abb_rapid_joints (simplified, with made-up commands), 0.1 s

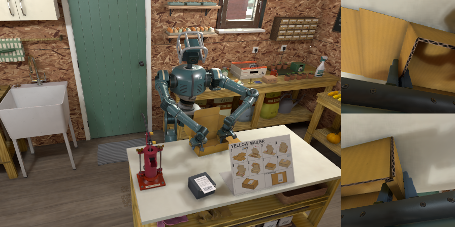R joints 84 2 -117 55 -62 84 35, 452 -31 25, -42 -5 -91, 20 -98 -4, 21. L joints 81 43 -107 100 91 -72 -113, 401 191 17, -20 -4 -98, 21 -98 0, 3. Torso joints 461. Base. Camera 1769 -471 1090, -85 16 -50, 17 98 3
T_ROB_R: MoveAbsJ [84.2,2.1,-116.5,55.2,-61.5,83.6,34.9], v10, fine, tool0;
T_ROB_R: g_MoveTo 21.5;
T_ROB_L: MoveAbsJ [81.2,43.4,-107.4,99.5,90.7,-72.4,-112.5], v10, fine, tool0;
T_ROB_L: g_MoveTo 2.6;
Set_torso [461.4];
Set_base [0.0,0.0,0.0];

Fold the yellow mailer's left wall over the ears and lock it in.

T_ROB_R: MoveAbsJ [81.6,0.0,-117.5,50.9,-60.6,87.0,33.6], v200, fine, tool0;
T_ROB_R: g_MoveTo 12.1;
T_ROB_L: MoveAbsJ [80.3,42.8,-108.0,98.3,90.1,-71.8,-112.9], v80, fine, tool0;
T_ROB_L: g_MoveTo 0.0;
Set_torso [459.6];
Set_base [-0.2,0.0,0.0];
